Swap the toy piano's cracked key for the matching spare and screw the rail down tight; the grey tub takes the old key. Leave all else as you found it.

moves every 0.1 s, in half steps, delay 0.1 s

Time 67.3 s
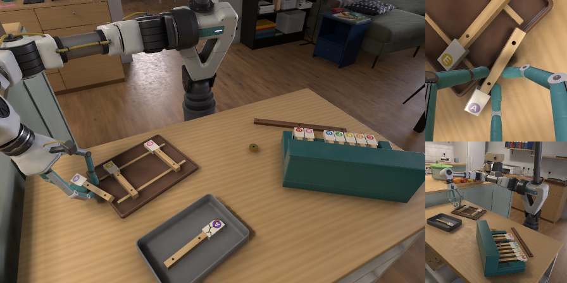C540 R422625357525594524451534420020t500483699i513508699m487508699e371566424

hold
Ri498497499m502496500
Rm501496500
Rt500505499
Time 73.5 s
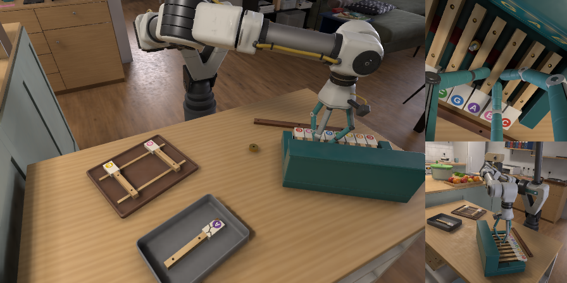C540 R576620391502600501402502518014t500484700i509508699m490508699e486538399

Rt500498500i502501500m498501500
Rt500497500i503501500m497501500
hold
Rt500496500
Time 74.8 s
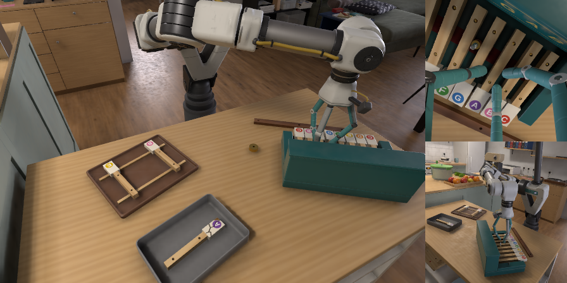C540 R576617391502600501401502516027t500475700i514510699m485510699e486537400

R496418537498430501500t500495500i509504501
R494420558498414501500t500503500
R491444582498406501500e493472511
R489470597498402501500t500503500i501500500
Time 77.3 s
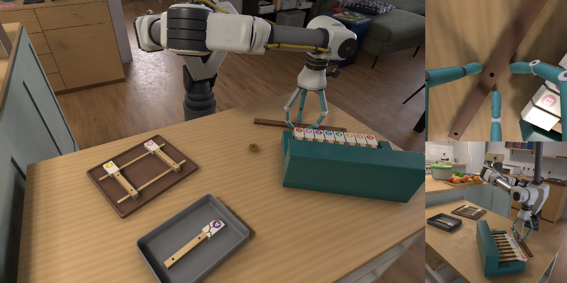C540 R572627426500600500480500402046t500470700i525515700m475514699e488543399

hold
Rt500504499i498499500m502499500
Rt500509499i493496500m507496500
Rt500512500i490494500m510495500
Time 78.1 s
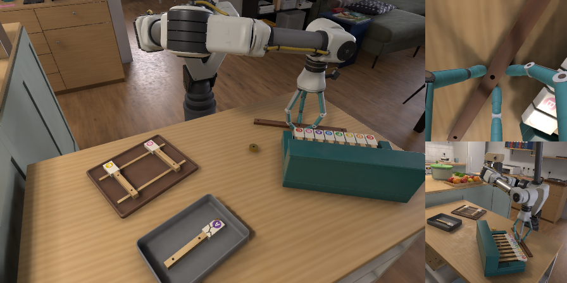C540 R572628425500600500480500402029t500478699i518511699m483511699e488543398

Rt500507499i494496499m506495499
Ri497496499
Rm503495499
Ri498495499
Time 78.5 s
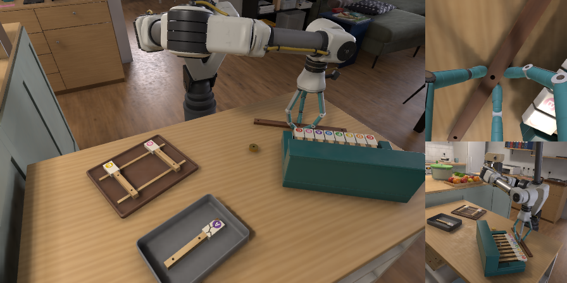C540 R572628426500600500480500402024t500479699i515510698m486510699e488543398

hold
hold
R501482502
R502460499
R505428488t500507498i499495499m501494498
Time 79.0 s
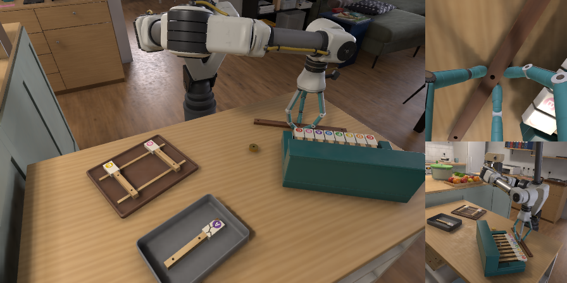C540 R572628426500600500480500402024t500479699i515510698m486510698e488543398

R512406471
R523400437500498500500
R535404402e510476514
R543420372i496497499m504497499
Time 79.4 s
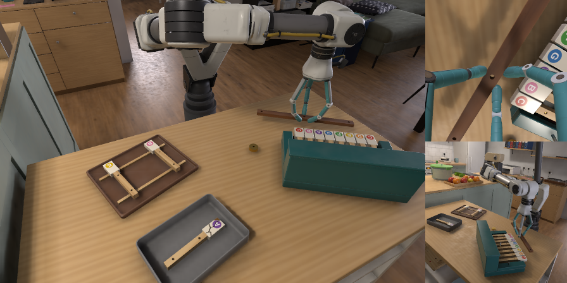C540 R573616421500600500481500402024t500479699i515510698m486509698e487538400

R549436356
R550454352500498500500
R547472357
R539498380498498501500i498495499m502495499
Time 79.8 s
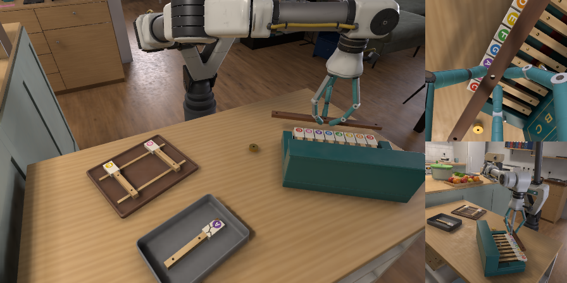C540 R580605400500600501481501402024t500479699i514510698m487510698e491538402

R531522407
R518538442
R510542470
R503530489
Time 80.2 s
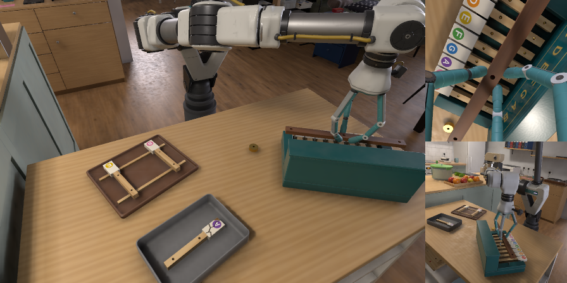C540 R586606383499600501482501402023t500479699i514510698m487510698e500543405

hold
hold
Rm502494499
hold
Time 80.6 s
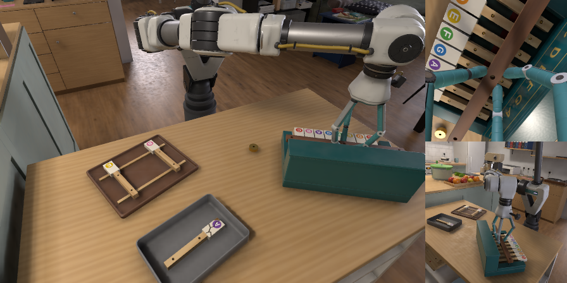C540 R586610381500600500482500402023t500479699i514510698m487510698e500545405

hold
R499502504
R499506504
R499512504500498500500
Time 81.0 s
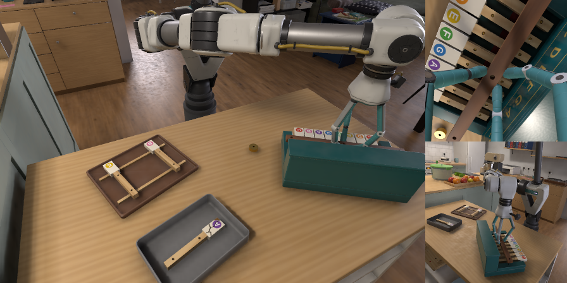C540 R586611381500600500482500402023t500479699i514510698m487510698e500545405

R499516502
R501520502
R501522502
R501522504i499495499
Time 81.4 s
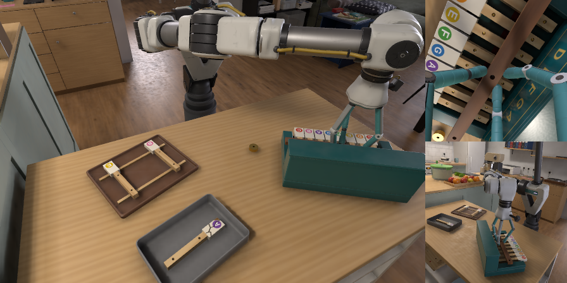C540 R586613381500600500483500401023t500479699i514510698m487510698e500547404

R501520504
R499514504
hold
hold
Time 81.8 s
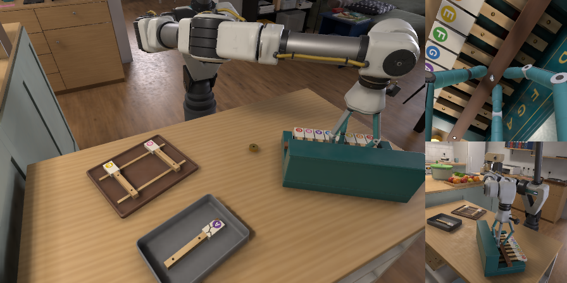C540 R586617381500600500483500401023t500479699i514510698m487510698e499548403

hold
R501500502t500505499i500496499m501495499
Rt500502500i500499500m500498500
Rt500499500i501500500m499500500
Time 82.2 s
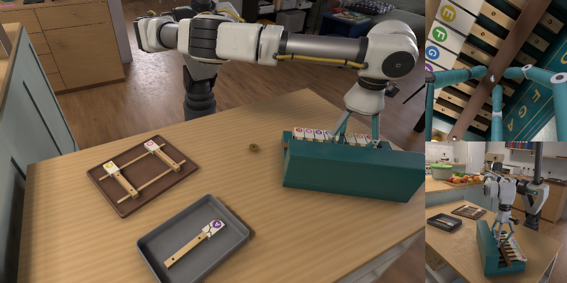C540 R586617381500600500483500401024t500479699i514510698m486510698e499548403

Rt500499500i501501500m499501500
Rt500498500i502501500m498501500
Rt500498500i503501500m497501500
Rt500496499i506503500m494503500
Rt500497500i506502501m494503501
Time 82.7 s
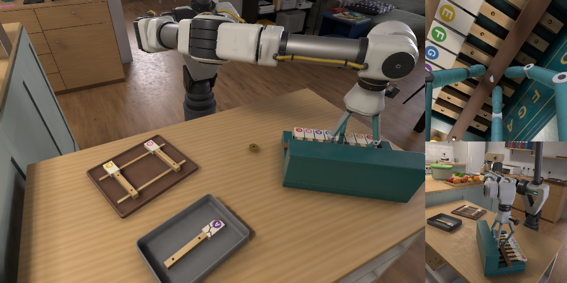C540 R586617381500600500483500401030t500475699i517511698m484511698e499549403

Ri505502501m494502501
hold
Ri502500500
Ri502500500
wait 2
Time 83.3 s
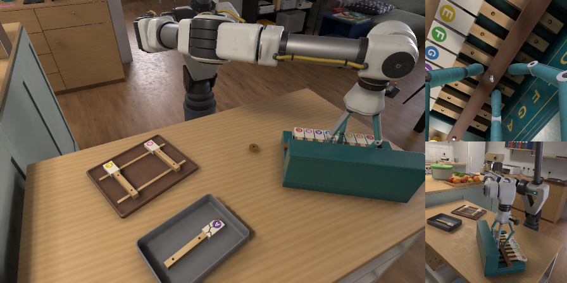C540 R586617381500600500483500401041t500473699i523513699m477514699e499549403

R501482504
R500466506t500501500i499500500
R492448515t500504499i496498499m505497499
R479438529500496500500t500507498i492495498m508495498
R451442554500494500500t500499501i500500501m499500501e442454482
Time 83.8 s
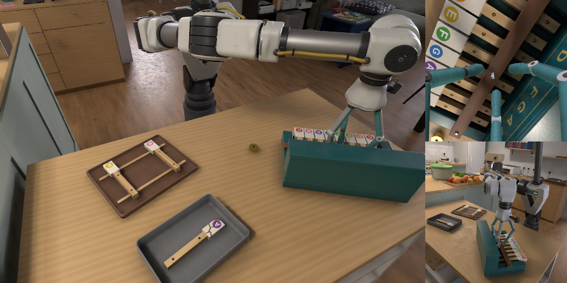C540 R586614382500600500483500401039t500474699i522513699m478513699e499547404

R423454579500492500500t500497501m496502501e412448470
R393474590500490500500t500496501e384454460
R374492590500488500500i502501500e372474455
R357510574501488502500e362488456
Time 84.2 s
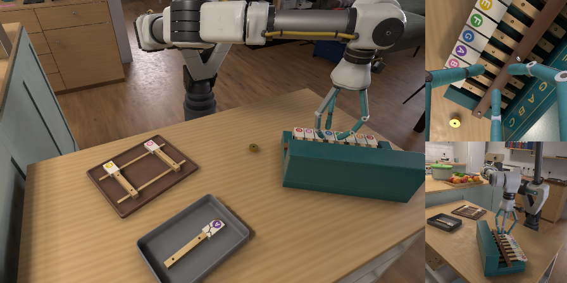C540 R576606391500600499487500401038t500474699i522513700m478513699e487538400

R351524555502488501500e358502459
R348536531502488501500
R353546510502488501500
R369550493502490501500
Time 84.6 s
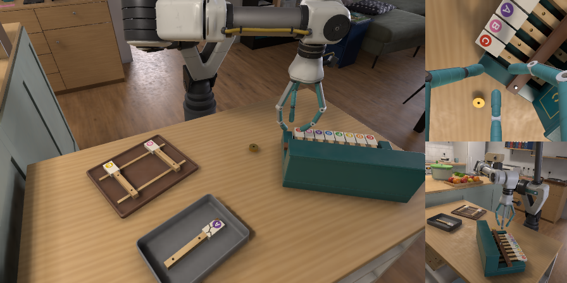C540 R553609401501600499494499400040t500474699i523513699m478513699e464536393

R390548487502492501500
R419540489501494502500
R444530496
R469518501501496502500
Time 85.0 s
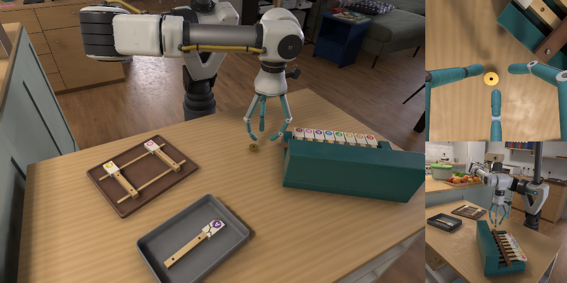C540 R534617399501600500498500400040t500474699i523513699m477513699e446541390

hold
R494502502
hold
hold
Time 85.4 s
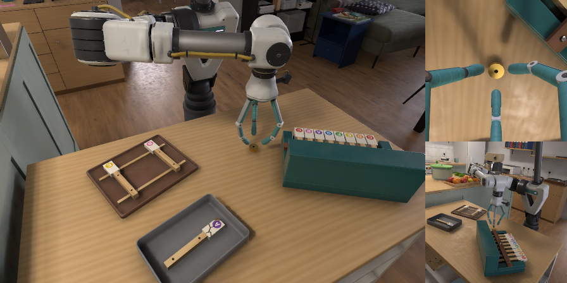C540 R530619399500600500500500400040t500474699i523513699m477513699e442543390

hold
R501510502e500502500
R501524502
R501532502
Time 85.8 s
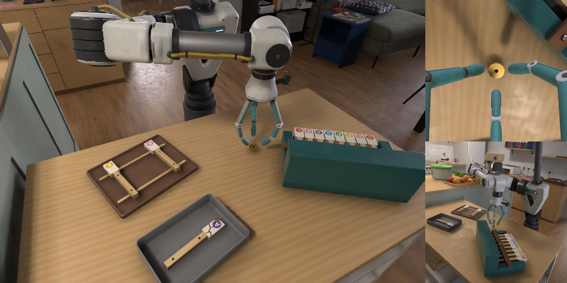C540 R530620399500600500500500400040t500474699i523513699m477513699e442543390

R501536504
R501532504
R501528504
R501518502
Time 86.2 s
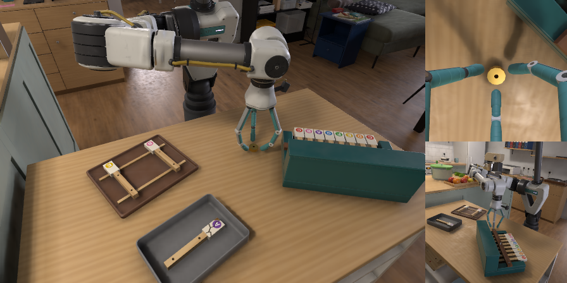C540 R530626399500600500500500400040t500474699i523513699m477513699e442545389

hold
hold
Rt500503500i498499500m502499500
Rt500508500i493496500m507496500
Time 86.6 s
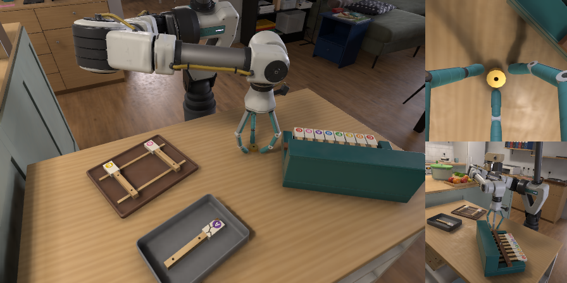C540 R530628399500600500500500400039t500474699i523513699m478513699e442546389

Rt500511500i490494500m510494500
Rt500503499i495497499m505497499
Rt500505498i494496498m506496498
Rt500507498i492496497m507496497
